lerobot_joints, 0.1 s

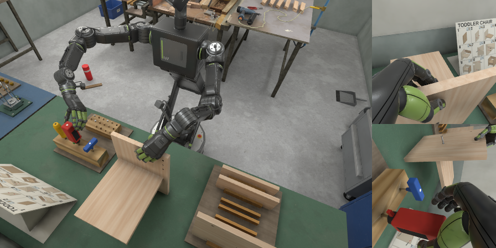R joints 97 45 -103 71 129 -34 -98, 677 -221 1016, 70 0 -71, 1 100 0, 68, tips 15 5 124, 21 88 126, 4 88 125, -12 89 122, -27 90 109. L joints 69 19 -20 61 56 -75 24, 693 156 1088, 4 -62 -79, -100 1 -6, 11, tips 18 -33 124, 22 -59 125, 6 -59 125, -13 -59 121, -27 -58 110. Torso joints 414. Base. Camera 1030 462 1778, -60 -23 -77, -41 91 6
{"right_j1.pos": 96.9, "right_j2.pos": 45.2, "right_j3.pos": -103.2, "right_j4.pos": 71.3, "right_j5.pos": 129.4, "right_j6.pos": -34.4, "right_j7.pos": -98.4, "right_grip.pos": 71, "right_thumb_x.pos": 14.9, "right_thumb_y.pos": 5.3, "right_thumb_z.pos": 124.2, "right_index_x.pos": 20.8, "right_index_y.pos": 88.3, "right_index_z.pos": 125.6, "right_middle_x.pos": 4.0, "right_middle_y.pos": 88.5, "right_middle_z.pos": 125.4, "right_ring_x.pos": -12.5, "right_ring_y.pos": 89.0, "right_ring_z.pos": 121.6, "right_little_x.pos": -27.4, "right_little_y.pos": 90.4, "right_little_z.pos": 108.8, "left_j1.pos": 68.5, "left_j2.pos": 19.3, "left_j3.pos": -20.3, "left_j4.pos": 60.7, "left_j5.pos": 56.1, "left_j6.pos": -75.1, "left_j7.pos": 24.2, "left_grip.pos": 11, "left_thumb_x.pos": 18.3, "left_thumb_y.pos": -33.2, "left_thumb_z.pos": 124.0, "left_index_x.pos": 22.5, "left_index_y.pos": -58.8, "left_index_z.pos": 125.1, "left_middle_x.pos": 5.8, "left_middle_y.pos": -59.0, "left_middle_z.pos": 124.7, "left_ring_x.pos": -12.6, "left_ring_y.pos": -58.6, "left_ring_z.pos": 121.3, "left_little_x.pos": -26.7, "left_little_y.pos": -57.7, "left_little_z.pos": 109.5, "t1.pos": 413.5, "forward.pos": 0.0, "left.pos": 0.0, "turn_left.pos": 0.0}

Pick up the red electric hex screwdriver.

{"right_j1.pos": 92.7, "right_j2.pos": 42.8, "right_j3.pos": -101.2, "right_j4.pos": 66.3, "right_j5.pos": 131.4, "right_j6.pos": -34.1, "right_j7.pos": -103.2, "right_grip.pos": 71, "right_thumb_x.pos": 15.4, "right_thumb_y.pos": 5.0, "right_thumb_z.pos": 124.1, "right_index_x.pos": 20.8, "right_index_y.pos": 88.5, "right_index_z.pos": 125.6, "right_middle_x.pos": 4.0, "right_middle_y.pos": 88.5, "right_middle_z.pos": 125.5, "right_ring_x.pos": -12.5, "right_ring_y.pos": 88.9, "right_ring_z.pos": 121.6, "right_little_x.pos": -27.8, "right_little_y.pos": 91.0, "right_little_z.pos": 108.5, "left_j1.pos": 67.0, "left_j2.pos": 19.2, "left_j3.pos": -20.8, "left_j4.pos": 60.8, "left_j5.pos": 55.1, "left_j6.pos": -74.8, "left_j7.pos": 25.4, "left_grip.pos": 0, "left_thumb_x.pos": 22.6, "left_thumb_y.pos": -82.6, "left_thumb_z.pos": 92.2, "left_index_x.pos": 18.8, "left_index_y.pos": -31.0, "left_index_z.pos": 110.3, "left_middle_x.pos": 5.2, "left_middle_y.pos": -44.7, "left_middle_z.pos": 117.6, "left_ring_x.pos": -11.9, "left_ring_y.pos": -51.7, "left_ring_z.pos": 118.5, "left_little_x.pos": -26.5, "left_little_y.pos": -54.0, "left_little_z.pos": 108.3, "t1.pos": 412.8, "forward.pos": 0.0, "left.pos": -0.2, "turn_left.pos": 0.0}
